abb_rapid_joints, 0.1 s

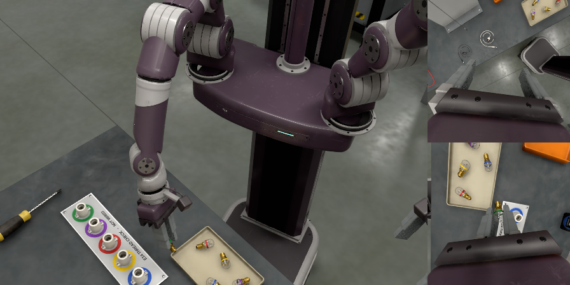R joints -7 19 62 74 57 19 39, 463 -80 112, 20 30 -93, 97 3 22, 21. L joints 45 26 -7 113 27 50 59, 385 407 326, 26 -23 -94, -83 -55 -9, 94. Torso joints 786. Base. Camera 915 290 1059, -60 -33 -73, -48 88 0
T_ROB_R: MoveAbsJ [-6.6,18.5,62.1,74.4,57.0,19.1,39.2], vmax, fine, tool0;
T_ROB_R: g_MoveTo 21.1;
T_ROB_L: MoveAbsJ [45.4,26.2,-7.5,113.2,26.8,50.4,59.5], vmax, fine, tool0;
T_ROB_L: g_MoveTo 94.0;
Set_torso [786.4];
Set_base [0.0,0.0,0.0];

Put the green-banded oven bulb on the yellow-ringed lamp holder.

T_ROB_R: MoveAbsJ [-7.6,23.9,50.8,81.5,41.9,13.9,47.3], vmax, fine, tool0;
T_ROB_R: g_MoveTo 18.2;
Set_base [0.2,0.1,0.0];
